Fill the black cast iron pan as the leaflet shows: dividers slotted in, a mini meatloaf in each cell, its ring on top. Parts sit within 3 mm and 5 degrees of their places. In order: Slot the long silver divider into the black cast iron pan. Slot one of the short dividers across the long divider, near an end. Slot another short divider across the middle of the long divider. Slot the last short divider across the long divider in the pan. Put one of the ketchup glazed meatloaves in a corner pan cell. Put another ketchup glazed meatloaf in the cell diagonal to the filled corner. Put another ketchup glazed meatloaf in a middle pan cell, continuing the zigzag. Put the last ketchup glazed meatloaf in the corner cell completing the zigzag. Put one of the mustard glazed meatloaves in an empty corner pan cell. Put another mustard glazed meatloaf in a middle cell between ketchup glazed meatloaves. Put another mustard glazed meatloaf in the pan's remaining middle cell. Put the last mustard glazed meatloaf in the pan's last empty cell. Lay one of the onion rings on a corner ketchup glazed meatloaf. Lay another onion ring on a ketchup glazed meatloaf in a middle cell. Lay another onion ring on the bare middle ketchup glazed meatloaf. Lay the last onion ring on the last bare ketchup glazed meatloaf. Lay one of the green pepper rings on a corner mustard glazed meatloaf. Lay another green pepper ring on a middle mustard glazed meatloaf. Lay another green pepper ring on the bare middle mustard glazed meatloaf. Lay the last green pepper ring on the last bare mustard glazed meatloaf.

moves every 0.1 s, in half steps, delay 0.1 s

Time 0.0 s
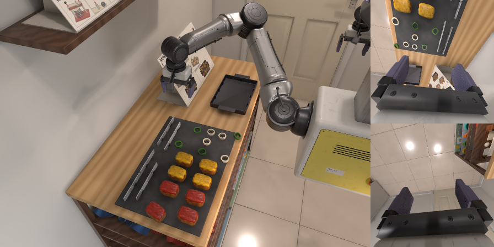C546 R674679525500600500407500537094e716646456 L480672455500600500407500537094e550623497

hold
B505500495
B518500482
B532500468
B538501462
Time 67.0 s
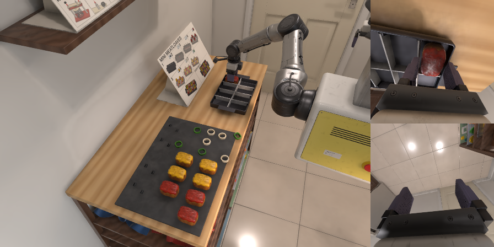C546 R694679533500600500412500547094e729646460 L550739568500600500540500592056e603648525

L471456443
L459468422e483444486
L453482406
L452492402
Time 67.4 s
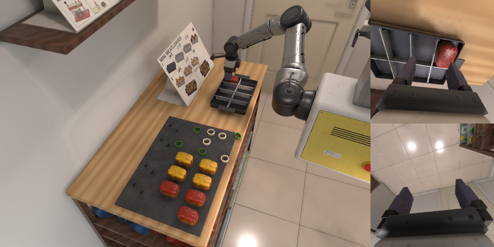C546 R695679533500600500412500547094e729646460 L544730557500600500540500592068e602637522

L452498400
L454500400
L455500398
L457500399
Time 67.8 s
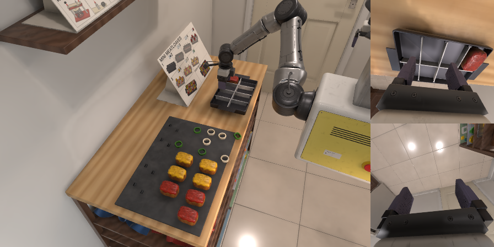C546 R695679533500600500412500547094e729646460 L534729536500600500540500592068e593629520

L457500399500500500500e431468489
L457500399
L457500397
L461502398
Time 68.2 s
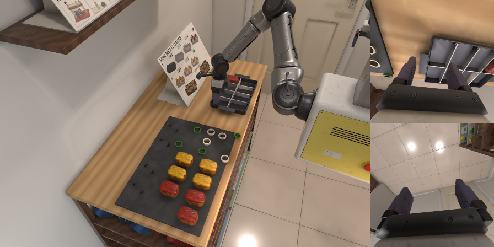C546 R694679533500600500412500547094e729646460 L524729514500600501540499592068e579622518

L463502398
L463500398
L464500396e418496480
L464500396e417502478
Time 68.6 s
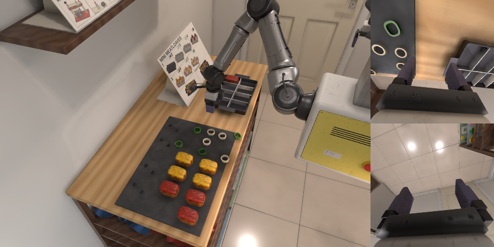C546 R694679533500600500412500547094e729646460 L516729492500600501540499592068e563619515

L464500394500502500500
L466500395500504500500
L468500395
L470500396
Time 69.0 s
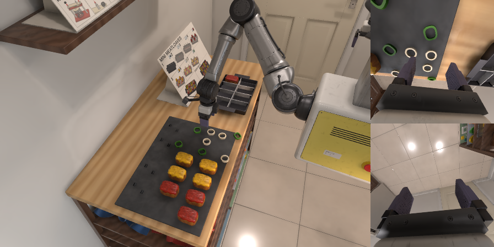C546 R694679533500600500412500547094e729646460 L508729470500600501541499591068e545622510

L470500394
L470500394
L470500394
L472500394
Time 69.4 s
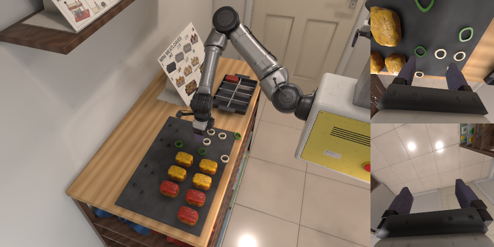C546 R694679533500600500412500547094e729646460 L502729448500600501542499591068e527630505

L475500393
L475502393
L477502393
L477500391
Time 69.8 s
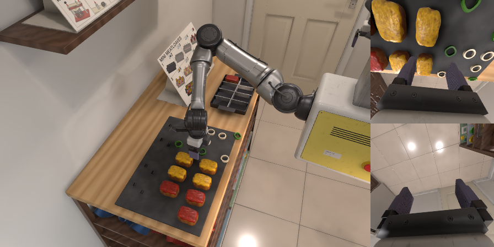C546 R694679533500600500412500547094e729646460 L496729425500600501542499591068e510644495

L479500392
L479500392
L481500392
L481502390
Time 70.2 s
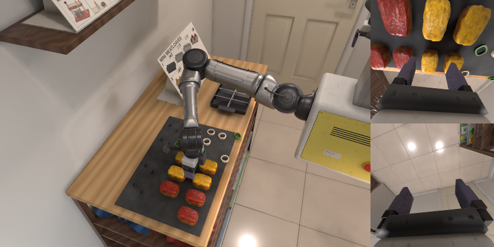C546 R694679533500600500412500547094e729646460 L491729402500600501542499591068e496662481

L483504391
L485506391
L486512398
L487518408
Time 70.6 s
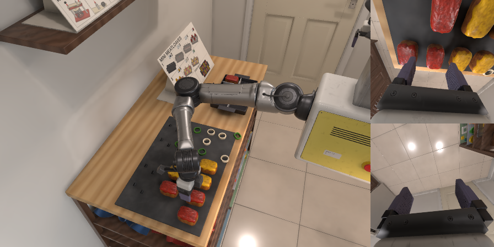C546 R694679533500600500412500547094e729646460 L488729379501600501542499591068e488681460

L493526436
L496530466
L497526489
L498516500
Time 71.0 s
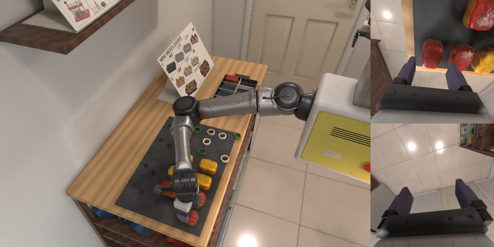C546 R694679533500600500412500547094e729646460 L486734364501600501542499591068e487690446

L500506502
hold
L500500500
hold
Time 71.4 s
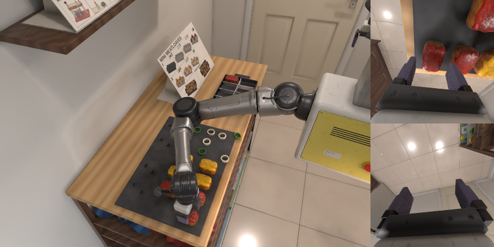C546 R694679533500600500412500547094e729646460 L486736364500600501542499591068e488691445

L500502500500502500495
L500514502
L499526504
L499530504
L500526502e504514501
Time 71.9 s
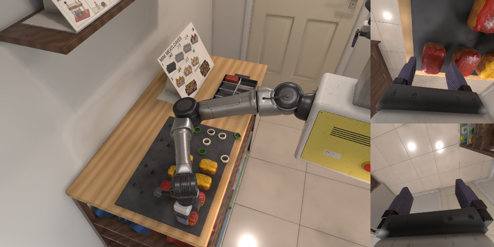C546 R694679533500600500412500547094e729646460 L485739364500600501542499591063e488691446

L500516502
hold
hold
L500498500500500500482
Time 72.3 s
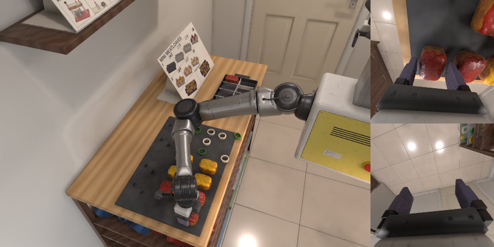C546 R694679533500600500412500547094e729646460 L485743365500600501542499591063e488693446

hold
hold
hold
hold
hold
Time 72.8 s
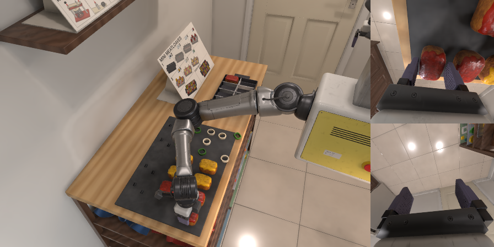C546 R694679533500600500412500547094e729646460 L485742365500600501542499591052e488693446

hold
hold
L500500500500500500496
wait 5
L500484500
L500466500
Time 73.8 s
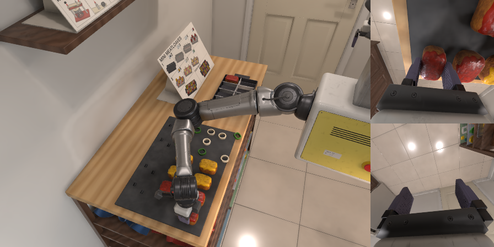C546 R694679533500600500412500547094e729646460 L485742365500600501542499591048e488693446

L498446500
L499438506
L499444529
L500458560
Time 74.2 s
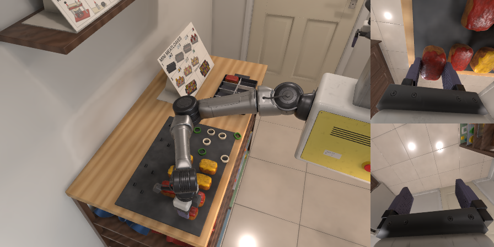C546 R694679533500600500412500547094e729646460 L485731366500600500542500591048e487690447

L501474589
L503484606
L505492613
L507496613
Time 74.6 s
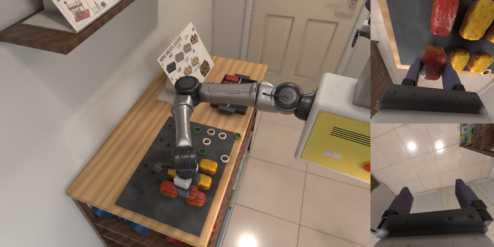C546 R694679533500600500412500547094e729646460 L486726385500600500542500591048e489678463

L509498613500498500500
L512498612
L516498613
L520498612
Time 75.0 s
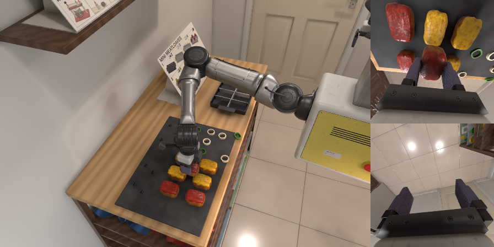C546 R694679533500600500412500547094e729646460 L488726409500600500542500591048e498658484

L522496610e574408561
L525496609
L527498609
L531498610
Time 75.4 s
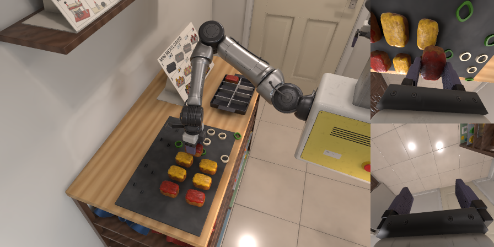C546 R694679533500600500412500547094e729646460 L493725433500600500542500591048e514639498

L533496609
L536496606
L540498605
L542498605
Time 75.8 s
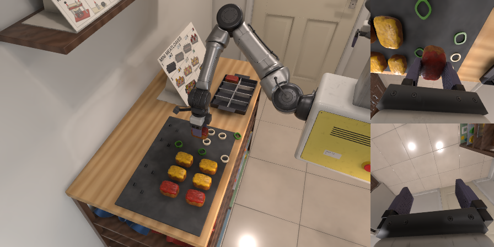C546 R694679533500600500412500547094e729646460 L501725455500600500542500591048e533627507

L545498604
L549498603500498498500e594472521
L552498599500496498500
L554496600500496500500
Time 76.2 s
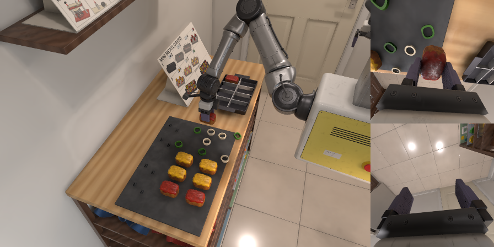C546 R694679533500600500412500547094e729646460 L511725478500600500541500591048e553621513

L556496598
L561498597
L564498594e592496502
L564498592
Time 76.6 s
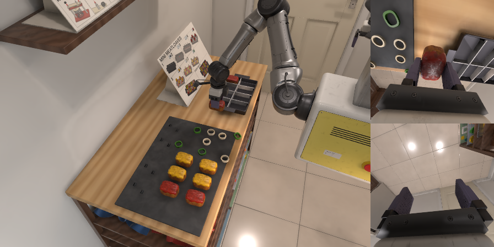C546 R694679533500600500412500547094e729646460 L524725498500600499540501592048e575620516

L566496590
L569496589
L571498587
L574500586
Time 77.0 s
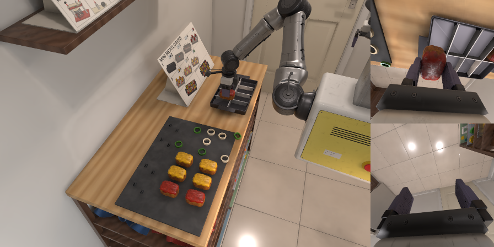C546 R695679533500600500412500547094e729646460 L538724517500600500540501592048e595621516

L576500584
L577502583e565518485
L576508576
L570514568
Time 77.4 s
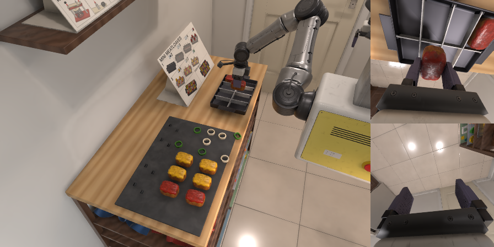C546 R695679533500600500412500547094e729646460 L555725535500600500539500592048e612626513

L550524547
L528528527
L510522511
L501514502
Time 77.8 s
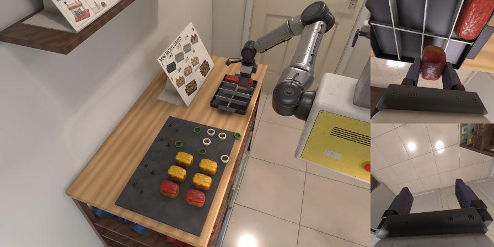C546 R694679533500600500412500547094e729646460 L564730544500600500540500592048e619632513

hold
hold
hold
hold
L500518500
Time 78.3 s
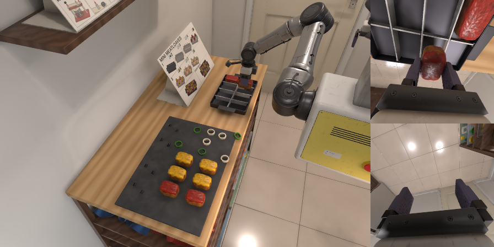C546 R694679533500600500412500547094e729646460 L564731544500600500540500592048e619633513

L500538500
L500548500
L500544500
L500534500
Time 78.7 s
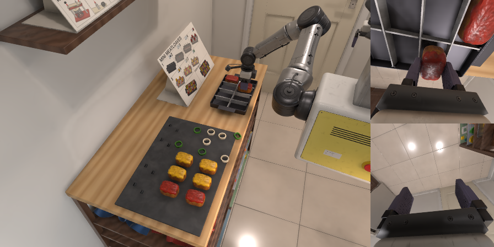C546 R694679533500600500412500547094e729646460 L564739544500600500540500592048e618637516

L500524500500500500510
L500512502500500500508
hold
L500500500
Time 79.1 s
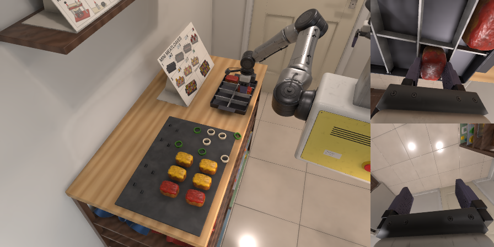C546 R694679533500600500412500547094e729646460 L564743544500600500540500592048e617641517

hold
hold
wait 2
L500480500
L497458497500500500512
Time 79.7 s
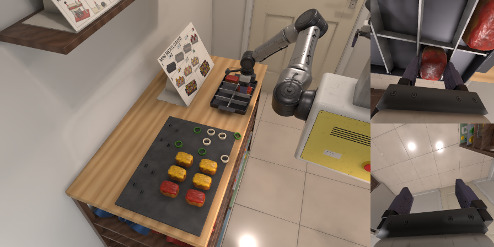C546 R694679533500600500412500547094e729646460 L564743544500600500540500592056e617641517

L486446488e493456486
L469448474
L445458454500498500500
L431470436
